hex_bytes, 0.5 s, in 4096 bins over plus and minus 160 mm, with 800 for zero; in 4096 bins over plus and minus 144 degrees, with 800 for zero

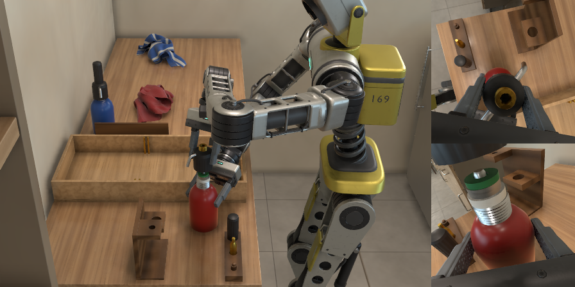R -31 976 1302, -47 36 -80, -86 0 50, 79. L -32 842 1301, -17 93 -33, -89 0 46, 52. Base. Camera 1070, 0 52 85, 100 0 0

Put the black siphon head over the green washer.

8008008008008008005D17BF8008AD80080080099F800800800
